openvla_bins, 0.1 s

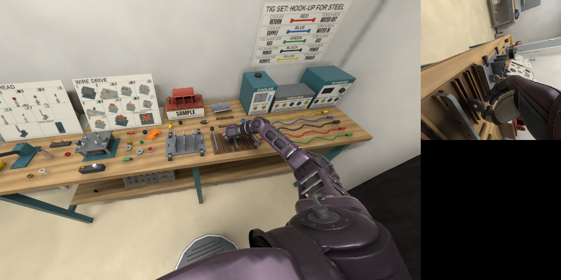R 102 -23 756, -9 9 99, -99 13 -10, 16, tips 12 25 104, 20 54 106, 6 54 105, -8 34 56, -18 33 50. Base. Head -19 50. Camera 637, 0 -64 -77

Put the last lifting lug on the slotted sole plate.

128 130 131 128 128 128 52 128 128 128 128 128 128 128 128 128 128 128 128 128 128 128 128 128 128 128 128
